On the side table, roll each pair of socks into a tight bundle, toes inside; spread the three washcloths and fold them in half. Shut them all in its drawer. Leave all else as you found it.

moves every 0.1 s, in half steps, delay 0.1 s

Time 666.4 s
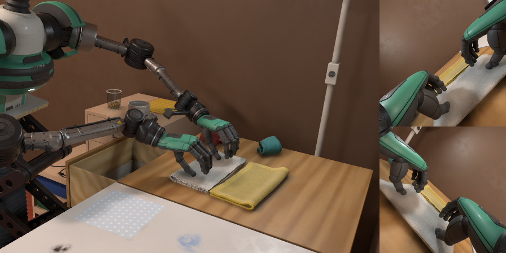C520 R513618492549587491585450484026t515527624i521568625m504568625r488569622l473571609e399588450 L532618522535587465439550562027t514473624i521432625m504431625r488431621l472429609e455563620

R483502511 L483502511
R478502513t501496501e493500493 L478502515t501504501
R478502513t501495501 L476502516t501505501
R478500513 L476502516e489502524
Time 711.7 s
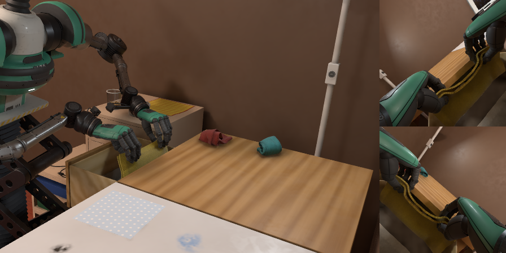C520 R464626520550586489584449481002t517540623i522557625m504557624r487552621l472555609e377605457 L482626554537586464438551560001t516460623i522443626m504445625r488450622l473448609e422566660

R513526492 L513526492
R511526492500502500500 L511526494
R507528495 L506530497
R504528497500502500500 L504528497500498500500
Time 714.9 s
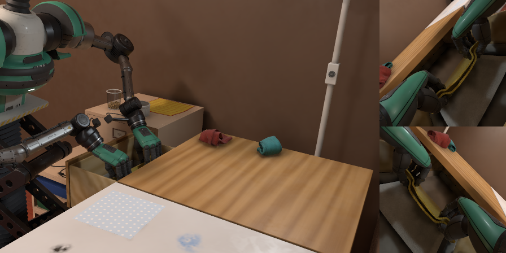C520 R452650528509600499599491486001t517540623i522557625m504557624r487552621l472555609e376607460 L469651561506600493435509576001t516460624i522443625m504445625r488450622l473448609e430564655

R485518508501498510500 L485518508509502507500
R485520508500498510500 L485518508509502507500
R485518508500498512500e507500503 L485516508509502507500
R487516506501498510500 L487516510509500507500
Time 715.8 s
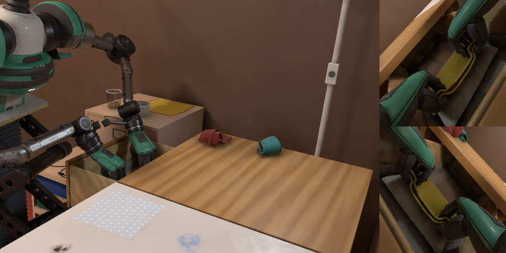C520 R447656530498600500599502487001t517540623i522557625m504557624r487552621l472555609e377607461 L465656564499600501436498577001t516460624i522443625m504445625r488450622l473448609e432565654

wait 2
L500498500
hold
Rt500513495i499491497m500497499 Lt501482493
R498500500500500502500t500511496i499492498l500499500 L500500502502500502500t500489496i499508497m500502499r500498500l499498500
R496500501501500504500t500510497i499493498m500498500l500499500 L498500502505500503500t499501499i499500499m500497500r500492500l500494500
R496500501501500506500t499505498i499496499m500499500r500503500l500503500 L496498503t499506501i499497500m500496501l500493500
R496500501t499496501i499503500m500504501r500508500l500508500 L496498503502500502500t499507501i500497500m500495501r500492500l499492500e508492497
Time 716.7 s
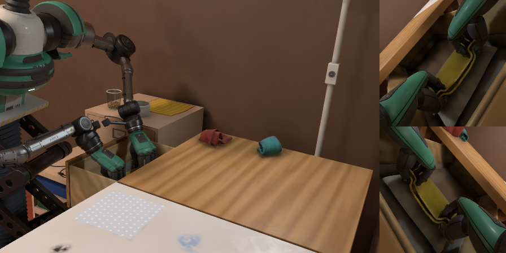C520 R447656530497600501599503487002t516540623i522556625m504557624r487552621l472554609e377607462 L464656564497600503436496577003t516461624i521443625m504444625r488447622l472445609e432565653

R496500501499500504500t499492501i500506500m500506500r500509500l500507500 L496498503505500503500t499508501i500495500m500495501r500494500l500493500e510492497
R494498503499500506500t499493501i500505500m500505500l500507500 L496498499505502503500m500496500r500495500l500494500
R496494503501500506500t499492500i500506500m500505500r500506500l500506500 L496496501505502503500i500496500m500496500r500496500l500495500
R496494503501498506500t500496500i500503500 L498494500505500503500t500502500r500497500
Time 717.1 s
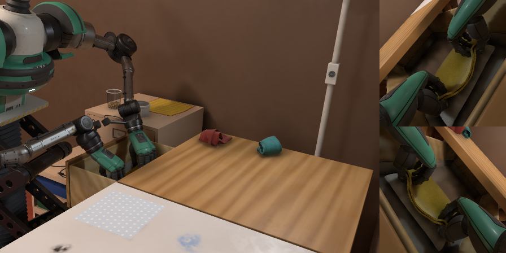C520 R446656531493600500599507487013t515533624i521561625m504562625r487561621l472562609e377608462 L463656565496600506436493577017t515469625i521437625m504438626r488438622l473436609e434564653

R498494502501498504500t500496500i500504500m500504500r500505500l500505500 L498494502505500503500t500503500i500497500m500497500r500496500l500497500
R496494503501498506500t500497500i500503500m500503500r500504500l500504500 L496494503505502503500i500497500m500497500l500497500
R496494501501500506500t500496500i500504500m500503500r500504500l500504500 L498494502505502503500t500503500i500497500m500496500r500496500l500496500
R496494501501500506500t500496500i500504500m500503500r500503500l500504500 L498494500505502503500t500503500i500497500
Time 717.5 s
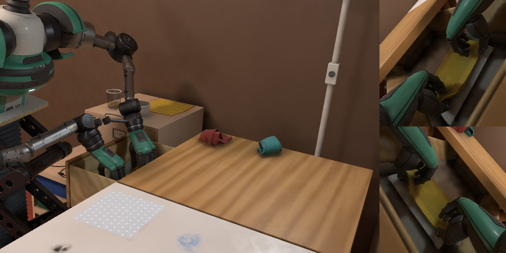C520 R445655531489599501599511489023t515528624i521566625m504566625r487567621l472568609e378608462 L463655565493599509437489577024t515472625i521434625m504434625r488433622l472432609e434563652

R496494501501498506500t500496500m500503500r500503500 L496494501505500503500t500504500i500497500m500497500r500497500l500497500
R498494500l500502500 L496494501503500504500r500498500
R500496500500500502500
hold
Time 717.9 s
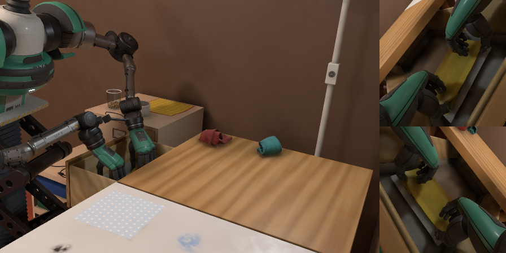C520 R444654531485599502598515489031t515524624i521570625m504570625r487570621l472572609e379608463 L462654566491599512438485577031t514476625i521430625m504430626r488430622l472428609e435562652

R500500500
hold
R498494500i500501500m500501500l500501500 L500494500i500499500m500499500r500499500l500499500
R500482500 L502482502
R500472498500500498500t500499500r500501500 L504472501500500498500t501501500r500499500l500499500
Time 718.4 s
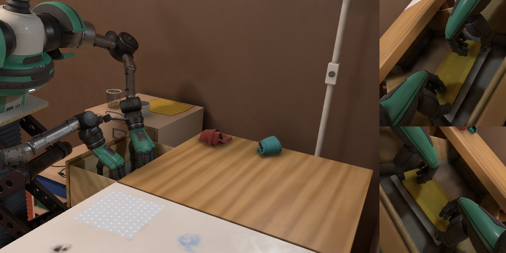C520 R444653531484599502598516489032t515523624i521570625m504570625r487571621l472573609e379608463 L462653566490599512438485577032t514477625i521430625m504429626r488429622l473427609e435561652

R499468496 L504468501498500498500
R501462494499500494500 L506460497495500497500
R511450490498500484500e506488485 L513448494488498490500
R516440487496502476500e505486481 L517440489480498485500
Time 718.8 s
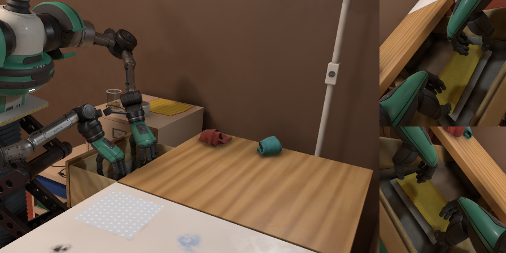C520 R444646531487599501599513489033t515522624i521571625m504571625r487572621l472573609e379607462 L463646566492599510438487577034t515478625i521429625m504429626r488428622l473427609e433559654

R518436487498502472500e504488483 L519436489477498483500
R520436485498502472500e504492483 L522436487479498483500
R527434480496502474500e510490484 L530434483479496483500
R535432477496504474500e514486486 L535432479479496483500
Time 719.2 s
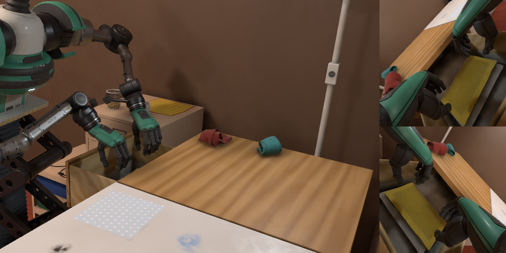C520 R450631527509600499599491488034t515522624i521571625m504571625r487572621l472573609e381604457 L469631562506600494436509577034t515478625i521429625m504429626r488428622l473427609e427554660

R537432476496504474500e514484486 L537432478481496483500
R530442481497502478500 L532442481484496486500
R515468490498500488500 L517468489
hold
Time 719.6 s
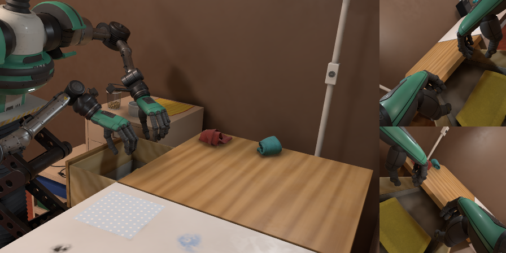C520 R457619523524597496596476486034t515522624i521571625m504571625r487572621l472573609e383601455 L476619558516597482436524573034t515478625i521429625m504429626r488428622l473427609e426553661

hold
R500500500
R505492491t500497500i500503500m500503500r500503500l500503500 L510490499500498498500t500504500i500496500m500496500r500496500l500496500
R516472469500496500500 L538468496497496496500i500495500m500495500l500495500
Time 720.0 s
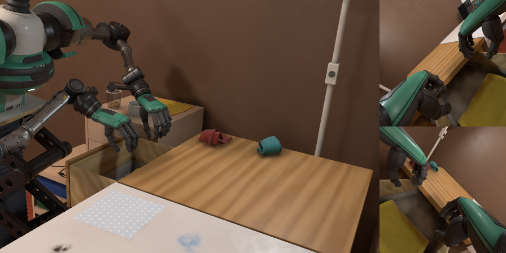C520 R458617522526597496596474486035t515522624i521571625m504572625r487572621l472574609e383601454 L477617558517597481435526572035t515478625i521428625m504428626r487427622l473426609e426553661

R525456452500492500500t500496500i500504500m500504500r500504500l500504500 L560450495497494496500i500497500m500497500l500497500
R530450445500490500500t501497500i500504500m500504500r500503500l500504500 L568442494498494498500t500506500i500494500m500494500r500494500l500494500
R530450443500490500500t501496500i500504500m500504500r500504500l500504500 L570442494495494497500t500503500i500497500m500497500r500497500l500497500
R528450443500490500500t500496500i500504500m500504500r500504500l500504500 L570442494495494497500t500508500i500493500m500493500r500493500l500493500
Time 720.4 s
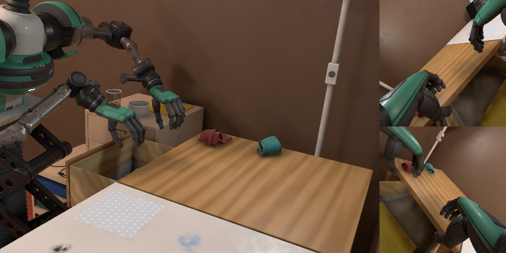C520 R464607511526597498596474493044t515518624i521577625m504577625r487577621l472579610e383594446 L491606556520596479433529568048t515484625i521422625m504422626r487421622l473419609e430551659

R526454444500490502500t500496500i500503500m500503500l500503500e493458455 L570446498497494496500t500502500i500498500m500498500r500498500l500498500
R523468438500490502500t500495500i500505500m500505500r500505500l501505500e485456454 L576462505500496498500t500507500i500494500m500494500r500493500l500494500
R520480432501488504500i500503500m500503500r500503500l501503500 L578476511502496500500t500502500i500498500m500498500r500498500l500498500e529486477
R520486430501488504500t500494500i500506500m500506500r500506500l501503500 L579480513502496502500t500507500i500493500m500493500r500493500l500495499
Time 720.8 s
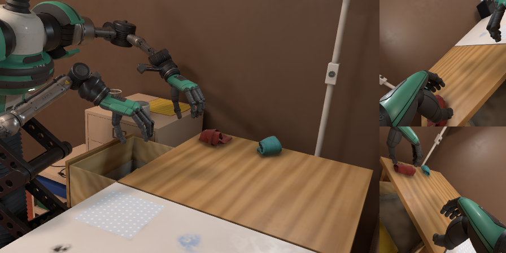C520 R468600499525597499597475500053t515513624i521581625m504581625r487582621l472584610e381587438 L505598557522595479431530566057t515489625i521417625m504417626r487416622l473413609e434549656

R520484430501488504500t500497500i500503500m500503500r500503500l500502500 L579478512502496502500t500503500i500497500m500497500r500498500l500498500
R518484431501488504500t500493500i500507500m500507500r501507500l500506499 L579480512502496502500t500508500i500493500m500493500r500493500l500496499
R515486441501490504500 L566482510t500510500i500490500m500490500r500490500l500493497
R509492466l500504499 L535490505l500493497
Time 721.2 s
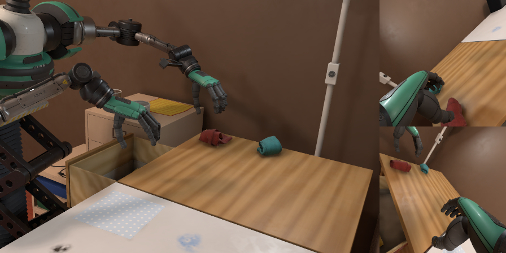C520 R472597484521598502597479509068t515506624i521588625m504588625r488589621l473590609e374577429 L523593559520596481429528565075t515498625i521408626m504408626r487408622l473410609e442547648

Rr500501500 Ll499493497
Ll499495498
hold
hold
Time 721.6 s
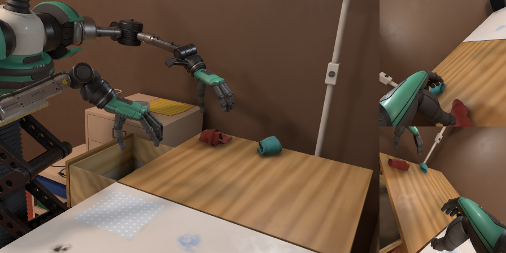C520 R473596482521598502597479510070t515504624i521589625m504590625r488590621l472592608e374577429 L524593560521596481429528565085t515503625i521403626m504403626r487403622l473404607e442547648

L500500500
R500502500
hold
hold
hold
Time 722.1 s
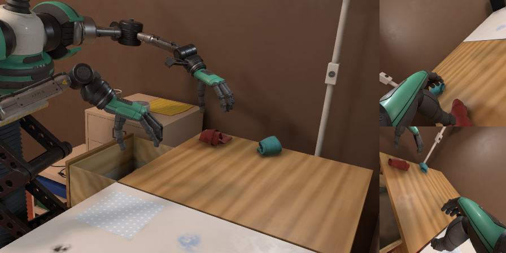C520 R473597482521598502597479510070t515504624i521589625m504590625r488590621l472592608e374577429 L524593560521596481429528565085t515503625i521403626m504403626r487403622l472403606e442547648

B502501499
B508504494
R500500502 B516509486
L504504499500500502500 B523513481
B526514480
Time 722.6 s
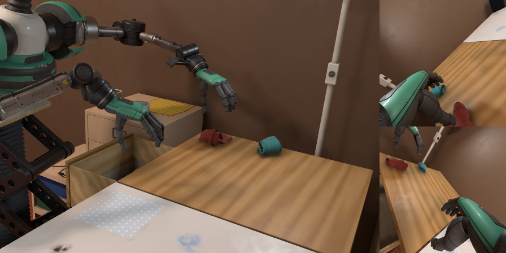C520 R475596480521598502597479507070t515504624i521589625m504590625r488590621l472592608e376577430 L529592556521596481431528567085t515503625i521403626m504403626r487403622l472403606e452547646

L504502501 B522512484
B513507490
hold
hold
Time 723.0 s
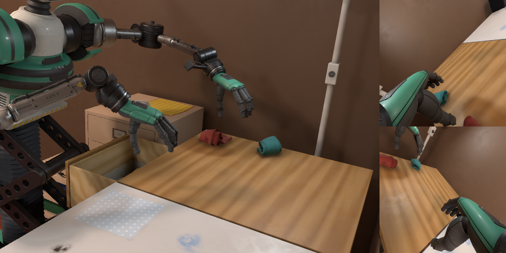C520 R483597478520598501598480503071t515504624i521589625m504590625r488590621l472592608e379577431 L539594551518596480433527570085t515503625i521403626m504403626r487403622l472403606e463547645

hold
hold
hold
hold
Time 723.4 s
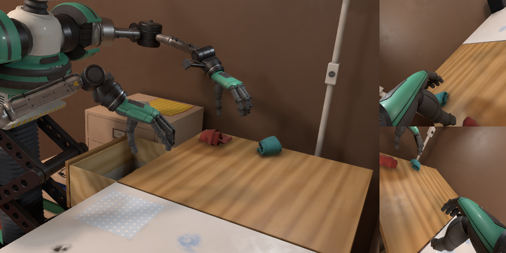C520 R481597478521598501598479503071t515504624i521589625m504590625r488590621l472592608e379577431 L538593551519596480434528569085t515503625i521403626m504403626r487403622l472403606e462547645

hold
hold
hold
hold
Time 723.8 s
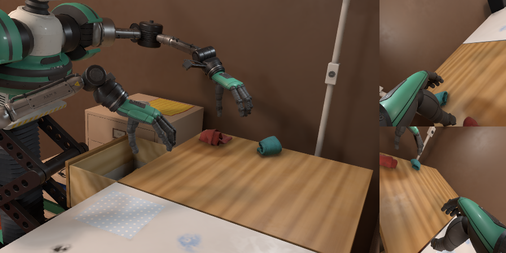C520 R481597478521598501598479503071t515504624i521589625m504590625r488590621l472592608e379577431 L538593551519596480434528569085t515503625i521403626m504403626r487403622l472403606e462547645

L524502499502504502500t500502500i500499500m500498500r500498500l500498499
L547502498505508503500t500503500i500497500m500497500r500497500l500497499
L556504496505508503500
L554504496505508503500t500502500i500497500m500498500r500498500l500498499
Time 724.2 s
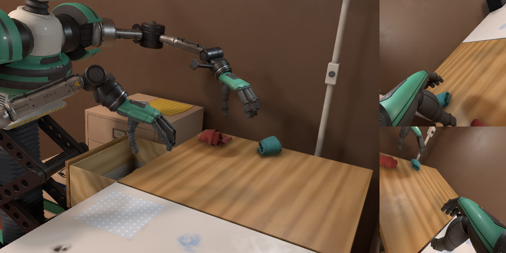C520 R481597478521598501598479503071t515504624i521589625m504590625r488590621l472592608e379577431 L546594551516597482436524573090t515506625i521401625m504401626r487400622l472401605e466548639

L555504498505508503500
L555502498505510503500t500502500i500498500m500497500r500498500l500498499
L555502498505510503500
L554504496505508503500t500502500i500499500m500497500r500497500l500498499
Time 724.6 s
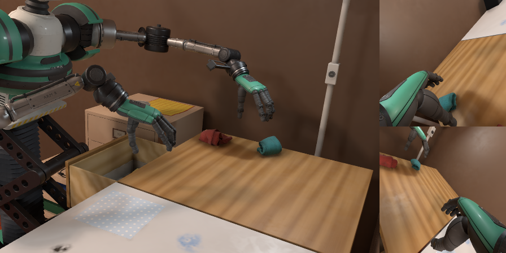C520 R481597478521598501598479503071t515504624i521589625m504590625r488590621l472592608e379577431 L558595550512598484441520578095t515508624i522398625m504398626r487398622l472399604e472550627

L556504496507508503500
L553502497506508501500
L531500499
hold
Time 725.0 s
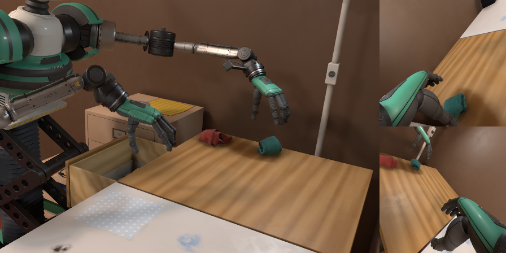C520 R481597477521598501598479503071t515504624i521589625m504590625r488590621l472592608e379577431 L567596549509599486445516582096t515509624i522397625m504397626r487396622l472398603e476551613

L503498503500500500500
hold
hold
R500502500 L500502500
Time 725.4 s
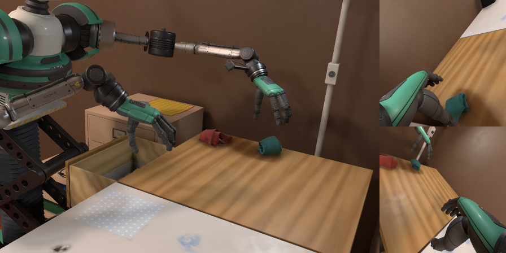C520 R481597478521598501598479503071t515504624i521589625m504590625r488590621l472592608e379577431 L567596550509599486445516582096t515509624i522397625m504397626r487396622l472398603e476551612

R500514500e501526506 L498516500e500532502
R500532500500500502500e505560511 L498536498500500502500e502576502
R502548500e508580510 L500554498e506604499
R504546499e510580508 L504550499e506606499
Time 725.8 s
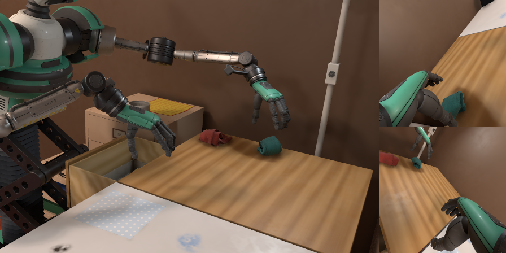C520 R481604478520598501598480503071t515504624i521589625m504590625r488590621l472592608e379587433 L567603549508599487445515582096t515509624i522397625m504397626r487396622l472398603e477564612

R502534500e510574508 L502532502e506596499
R496516501500500498500e510560508 L498510500500500498500e505576493
R496500501e506534507 L498492500e500544490
R498492500500500498500e501510506 L500488500500500498500e498514490
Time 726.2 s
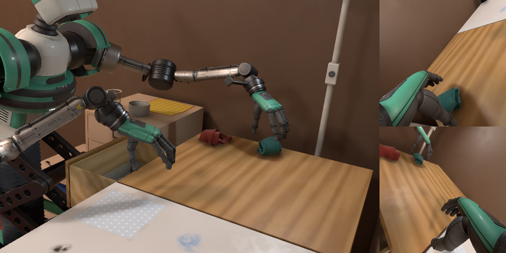C520 R481609478520598501598480503071t515504624i521589625m504590625r488590621l472592608e381598434 L568608550508599487445516582096t515509624i522397625m504397626r487396622l472398603e478579611

hold
hold
hold
L504508499
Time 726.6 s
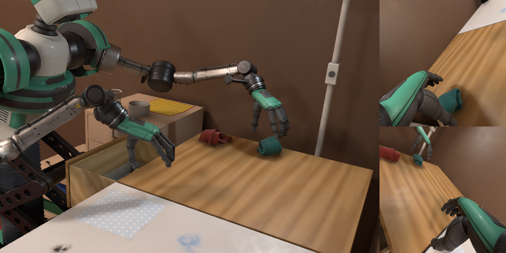C520 R481608478521598501598479503071t515504624i521589625m504590625r488590621l472592608e381600435 L567607550509599487445516582096t515509624i522397625m504397626r487396622l472398603e478581610

L506514501m500501499r500501500
L507516503
L507516503l500501500
L509516502502500502500
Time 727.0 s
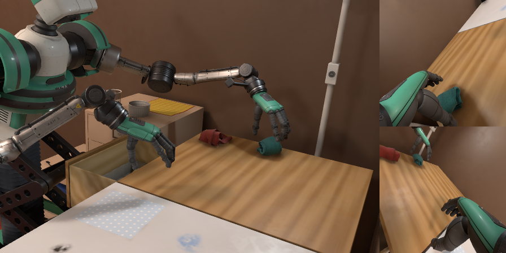C520 R481608478521598501598479503071t515504624i521589625m504590625r488590621l472592608e381600435 L569610550509599487445516582096t515509624i522397625m504398625r487397622l472398603e478581609

L509518502t500499500i499501500
L504520501502500502500l500502501
L500524500502500502500m500501500r500501500l499500501
L500526500502500502500l500502502
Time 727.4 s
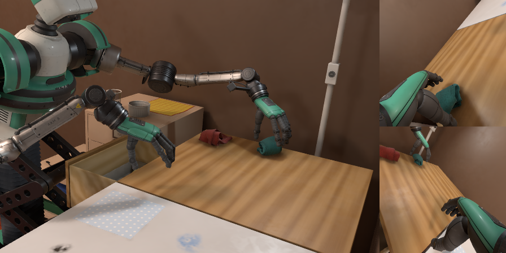C520 R481608478521598501598479503071t515504624i521589625m504590625r488590621l472592608e381600435 L570614550507599488445514582095t515508624i521399625m504398625r487397622l472399604e478581606

L500526500504500501500t500499500i500501500m500502500r500501500
L500524500505500503500l500501500
L500522498
L500514498l499497499
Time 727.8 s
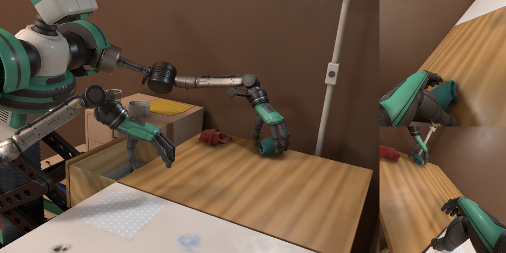C520 R481608478521598501598479503071t515504624i521589625m504590625r488590621l472592608e381600435 L570619550505599491445511583093t515507624i521400625m504399625r487398622l473403606e478581604

hold
L500500502
hold
Lt500497500i500503500m500503500r500502500l500501500
L500500500t500494501i500502500m500502500r500503500l500502501
